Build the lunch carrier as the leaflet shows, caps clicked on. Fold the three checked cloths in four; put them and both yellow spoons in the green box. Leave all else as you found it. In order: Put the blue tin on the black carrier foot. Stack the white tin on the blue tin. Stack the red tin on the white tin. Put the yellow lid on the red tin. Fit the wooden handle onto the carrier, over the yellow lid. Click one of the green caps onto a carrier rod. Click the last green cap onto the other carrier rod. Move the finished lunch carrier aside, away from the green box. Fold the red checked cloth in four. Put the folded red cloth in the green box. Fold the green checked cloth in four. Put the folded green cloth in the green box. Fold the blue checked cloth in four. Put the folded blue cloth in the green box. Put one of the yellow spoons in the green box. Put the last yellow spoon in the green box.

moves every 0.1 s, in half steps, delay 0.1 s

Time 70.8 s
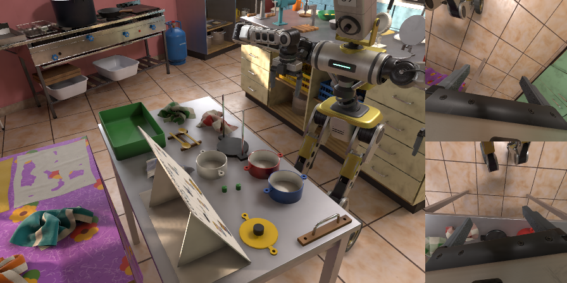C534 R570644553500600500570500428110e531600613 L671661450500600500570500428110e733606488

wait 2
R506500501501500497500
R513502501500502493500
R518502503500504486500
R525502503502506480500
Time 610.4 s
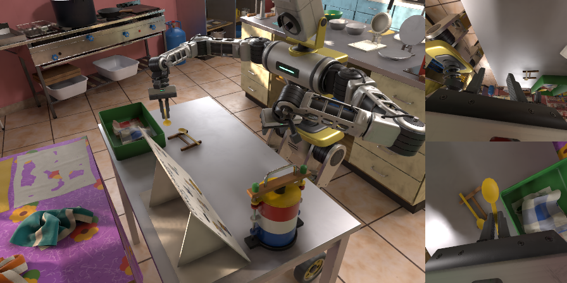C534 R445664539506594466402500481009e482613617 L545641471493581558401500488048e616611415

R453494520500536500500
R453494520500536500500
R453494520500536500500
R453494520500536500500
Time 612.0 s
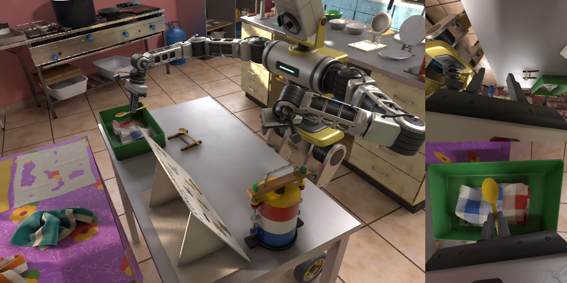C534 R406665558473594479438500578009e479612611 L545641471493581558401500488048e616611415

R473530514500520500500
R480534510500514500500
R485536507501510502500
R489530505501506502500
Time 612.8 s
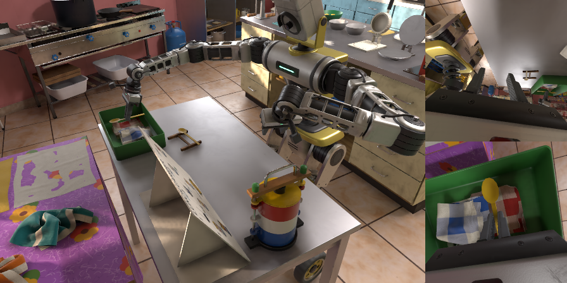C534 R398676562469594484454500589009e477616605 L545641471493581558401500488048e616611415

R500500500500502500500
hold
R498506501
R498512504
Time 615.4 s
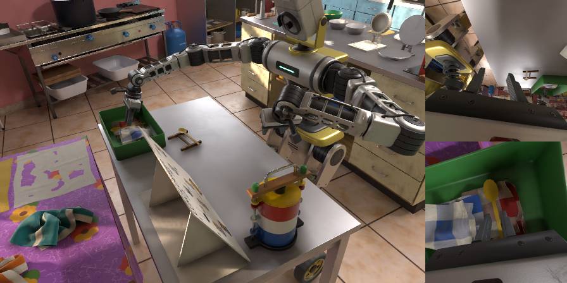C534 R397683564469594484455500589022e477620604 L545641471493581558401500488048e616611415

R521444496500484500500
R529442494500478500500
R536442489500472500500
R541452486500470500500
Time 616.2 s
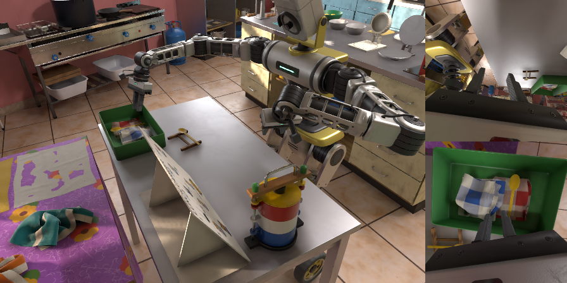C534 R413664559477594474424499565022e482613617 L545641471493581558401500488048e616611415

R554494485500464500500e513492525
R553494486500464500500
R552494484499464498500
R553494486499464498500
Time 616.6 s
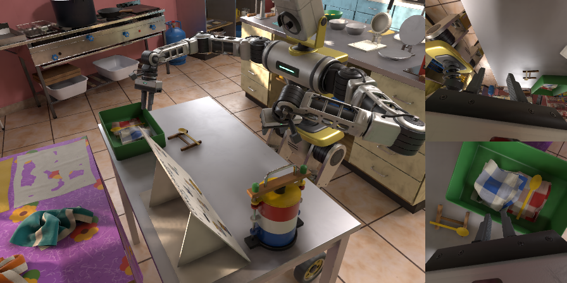C534 R424662556485594469409499542022e485611622 L545641471493581558401500488048e616611415

R553496486500462500500
R554498485502464499500
R553502483502464499500
R552506484499464498500
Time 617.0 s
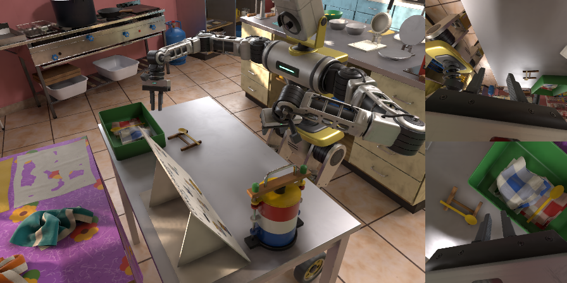C534 R436662552494594467401499515022e487612625 L545641471493581558401500488048e616611415

R552512484499464498500
R553514483500464500500
R553514483500464500500
R553514483500464500500
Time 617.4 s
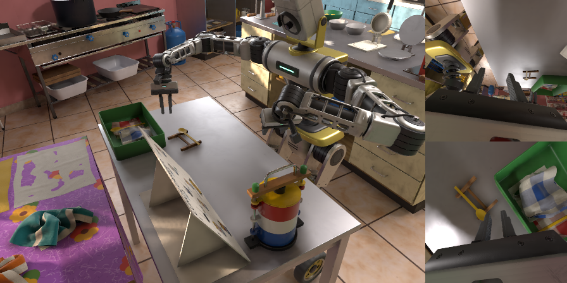C534 R448664549503594466401499488022e487612626 L545641471493581558401500488048e616611415

R553516483502464499500
R552516484501464497500
R549518484499466498500
R543526485500470500500
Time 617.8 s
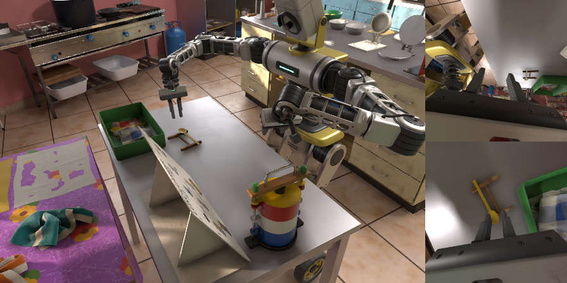C534 R459668545513594469408500461022e487614625 L545641471493581558401500488048e616611415

R535532488500476500500
R528538488500480500500
R521540489500484500500e493504488
R515530493500490500500
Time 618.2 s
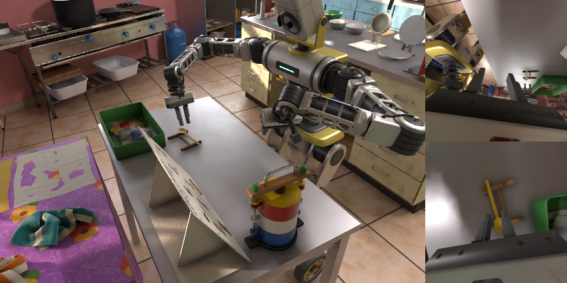C534 R466675542518594471416500445022e486616624 L545641471493581558401500488048e616611415

R507518496500494500500
R503510498
hold
R500500500
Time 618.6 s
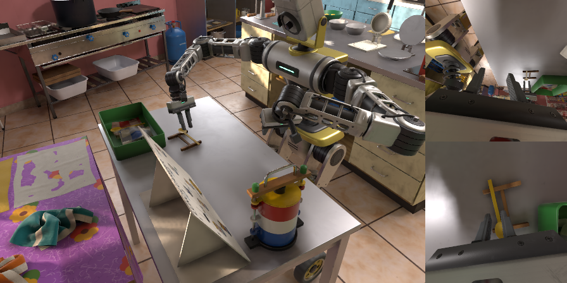C534 R468679541519594472418500442022e485616622 L545641471493581558401500488048e616611415

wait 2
R500504500
R499510498
R501518497
R502524496
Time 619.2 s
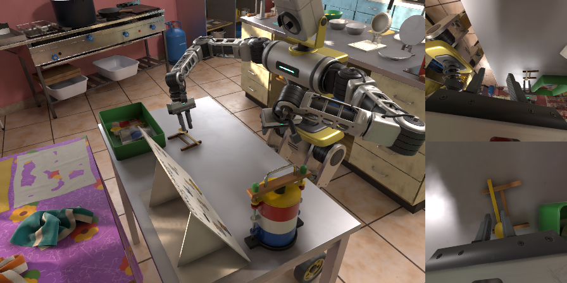C534 R468680541519594472418500442022e485617622 L545641471493581558401500488048e616611415

R502526496
R502526496
R502524496
R502520496500500500493
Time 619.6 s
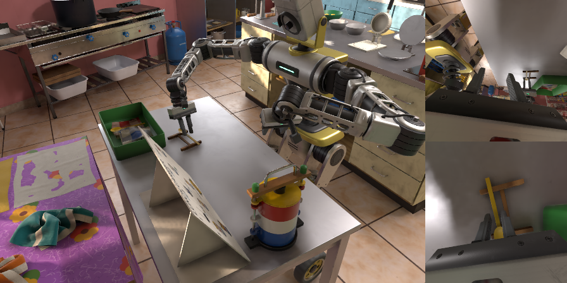C534 R468686540519594472418500442022e484618621 L545641471493581558401500488048e616611415

R501512497
R500506500
hold
hold
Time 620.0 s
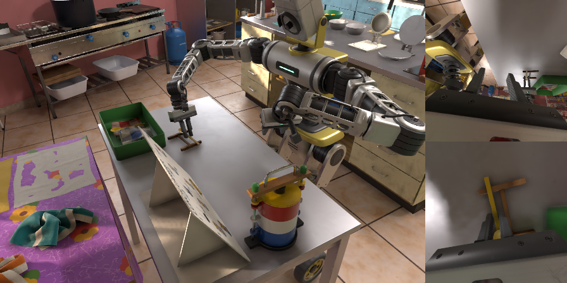C534 R468688540519594472418500442015e484619620 L545641471493581558401500488048e616611415

R500500500499500498495
hold
R500500500500500500497
hold
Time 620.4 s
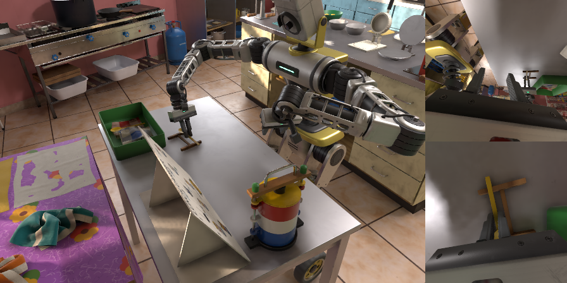C534 R468688540520594472418500442009e484620620 L545641471493581558401500488048e616611415

hold
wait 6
R500494500
R500484500
R500470500
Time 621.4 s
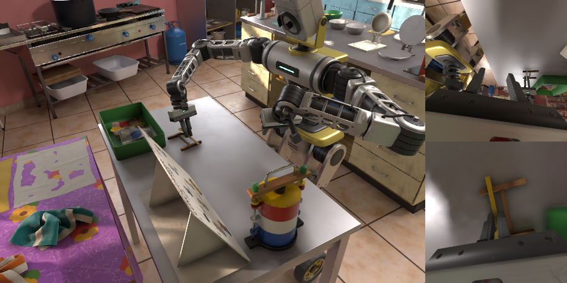C534 R468687540520594472418500442009e484619620 L545641471493581558401500488048e616611415

R498460501500502500500
R493452504500506500500
R485448507500510500500
R477444512500514500500
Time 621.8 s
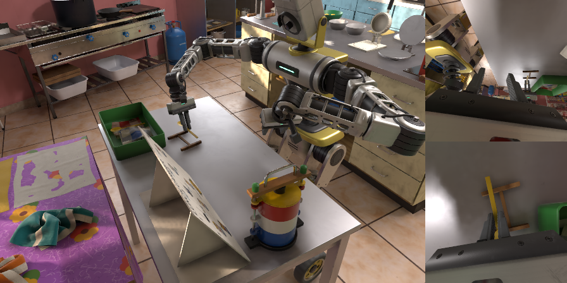C534 R467678540519594471417500445009e485617621 L545641471493581558401500488048e616611415

R469442515500520500500
R461450517500524500500
R455460519500528500500
R453474520500532500500
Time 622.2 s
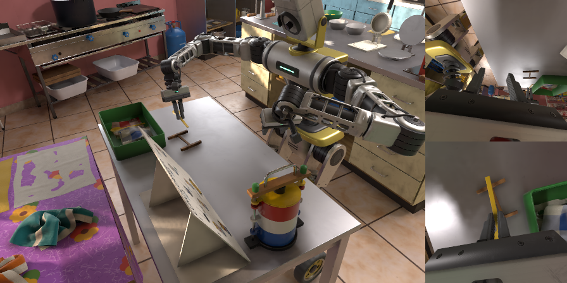C534 R460667544514594469409500459009e486614624 L545641471493581558401500488048e616611415

R448484518500534500500
R444492521500536500500
R444494521500536500500
R444494521500536500500
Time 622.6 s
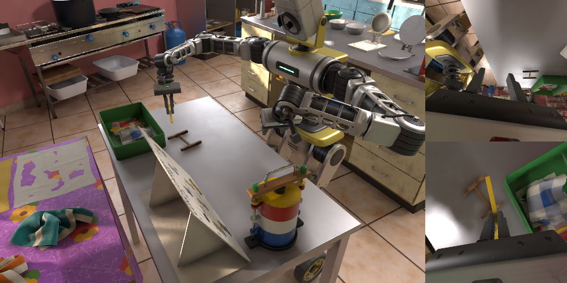C534 R449663548506594466401500484009e487613626 L545641471493581558401500488048e616611415

R443494519500536500500
R443494519501536502500
R443494522501536502500
R443494522500536500500e495488496
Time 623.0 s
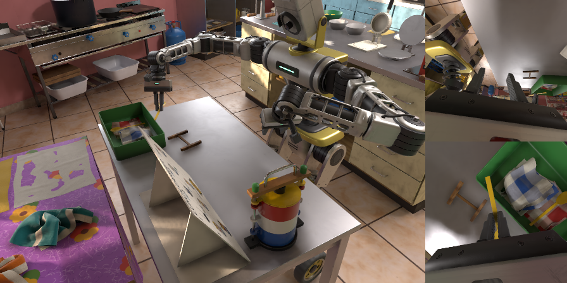C534 R436662553496594466401500511009e487612625 L545641471493581558401500488048e616611415

R444496521500536500500e495488492
R445500522501536502500e495496492
R444504523501536502500e495506489
R444506523500538500500e492504486
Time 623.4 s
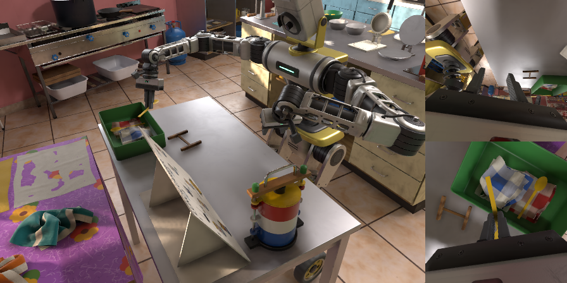C534 R424662558487594469408500538009e486611623 L545641471493581558401500488048e616611415

R444508523500538500500
R443508522498536501500
R444510523501536502500
R445510522501536502500
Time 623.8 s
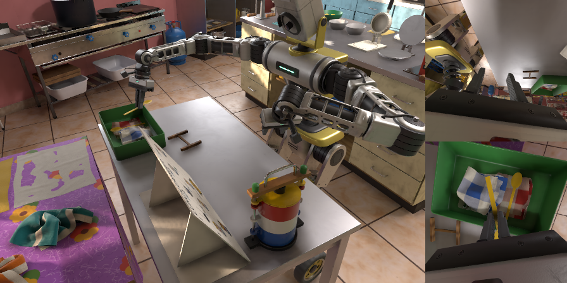C534 R412663563479594473422500562009e483612620 L545641471493581558401500488048e616611415

R447510524500536500500
R448512523500534500500
R452514521501532502500
R459522518501526502500
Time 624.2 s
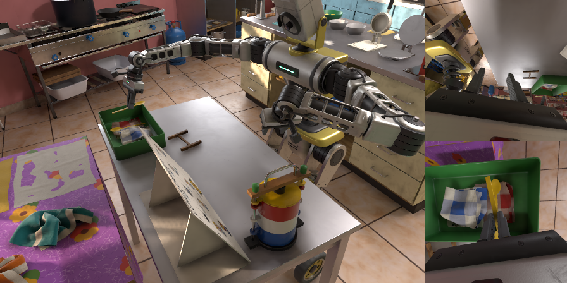C534 R400666568473594480441500581009e480612613 L545641471493581558401500488048e616611415

R469530515500520500500
R476538510500514500500
R483538506501508502500
R489528505501506502500
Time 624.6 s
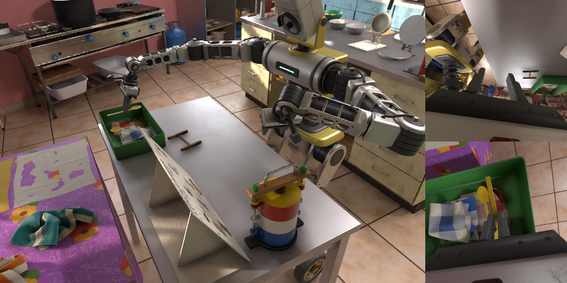C534 R394673571470594484453500588009e478615607 L545641471493581558401500488048e616611415

R493518504
R498510501
hold
hold
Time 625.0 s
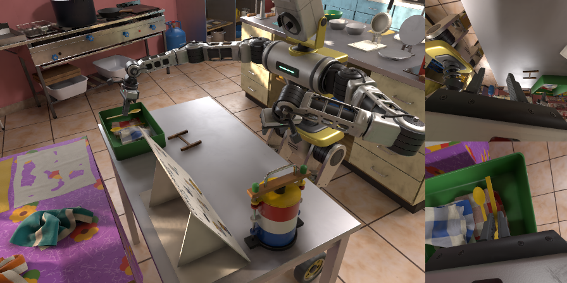C534 R393676572469594485455500589009e477617604 L545641471493581558401500488048e616611415

hold
R498504501
R499510498
R498518497
R499522498
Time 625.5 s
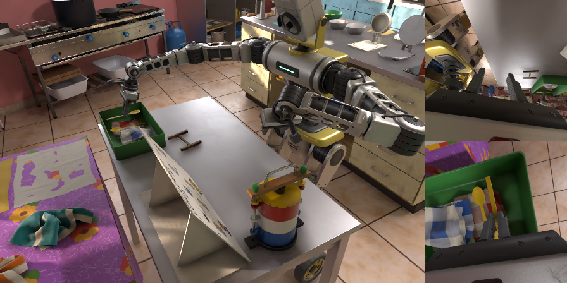C534 R392678572469594485455500589009e477617604 L545641471493581558401500488048e616611415

R499522498499500498500
R498520501
R498520501
R499520503
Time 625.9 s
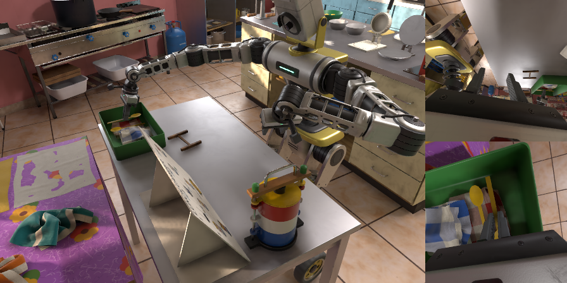C534 R392683572470594484455500589009e477620602 L545641471493581558401500488048e616611415

R499516503
R499514503
R500510500
R500506500500500500504
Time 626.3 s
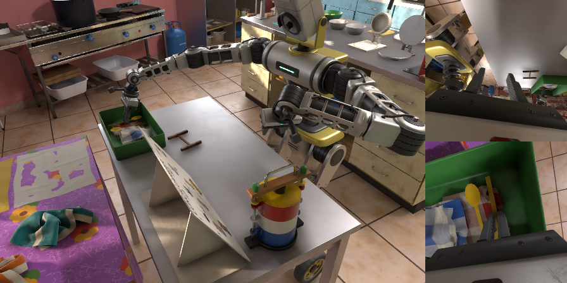C534 R392686572470594484455500589009e477621601 L545641471493581558401500488048e616611415

hold
R500500500500500500506
hold
hold
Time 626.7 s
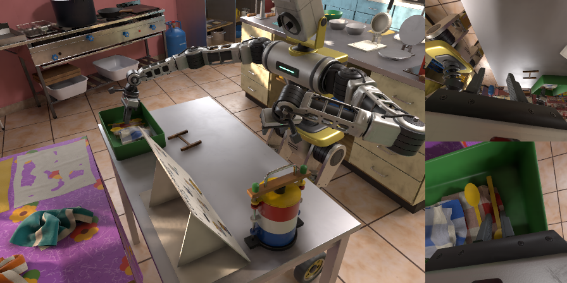C534 R392687572470594484455500589019e477622601 L545641471493581558401500488048e616611415

hold
hold
hold
R498500501500500500503
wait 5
R502494499
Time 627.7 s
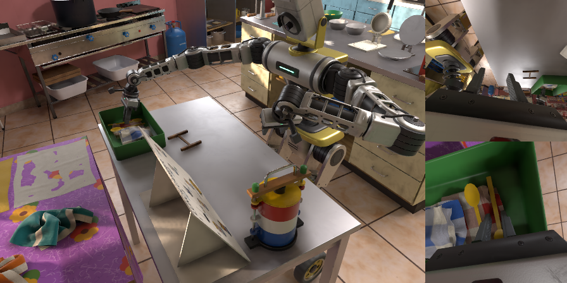C534 R392687572470594484455500589022e477622600 L545641471493581558401500488048e616611415

R503486501
R507476503
R508468502
R513462499
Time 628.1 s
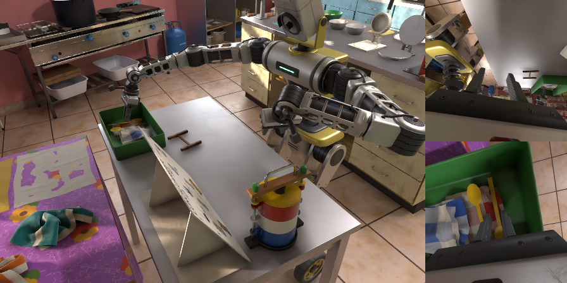C534 R393683573470594484455500589022e477620603 L545641471493581558401500488048e616611415

R517456494501500502500
R522452491501498502500
R527448486500496500504
R532448483
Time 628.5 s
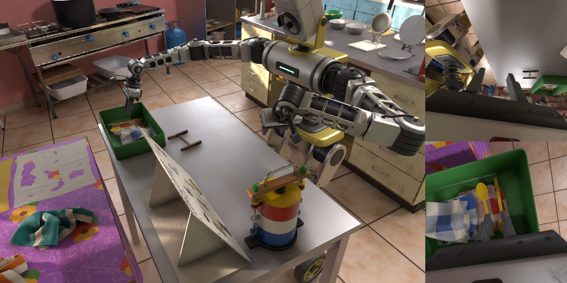C534 R397673571469594484454499589022e479616609 L545641471493581558401500488048e616611415

R533448482500498500503
R534448479500496500500
R537450477498496501506
R541454475498496501500
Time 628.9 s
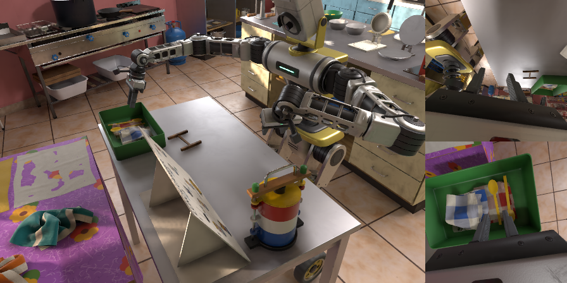C534 R404661566469594484452499588034e481612615 L545641471493581558401500488048e616611415

R541456475498494501504
R539458476498494501500e510482515
R537462477498496501500
R527472483498496501500
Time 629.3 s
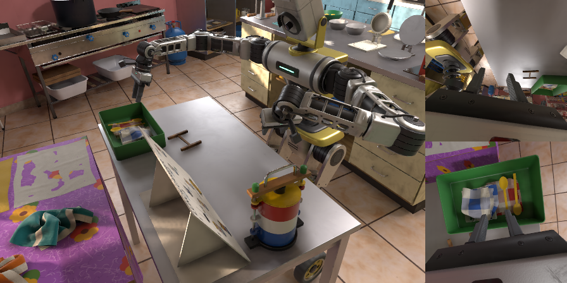C534 R413652561468593481448499586038e483608619 L545641471493581558401500488048e616611415

R517484489
R508494495
R503498498500500500503
hold
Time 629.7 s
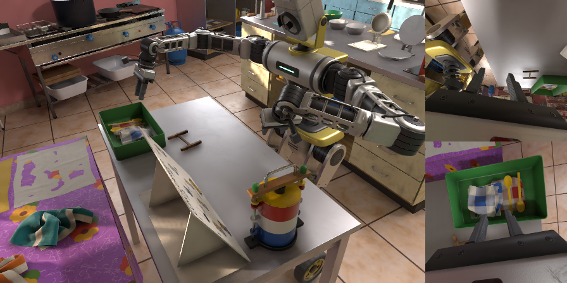C534 R416649559468593480447500585039e484607621 L545641471493581558401500488048e616611415

hold
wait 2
R511498498500496500500 L500498500502500499503
R523494495502494499509 L500498500502500499511
R541488493501490497500 L503498501500500500500
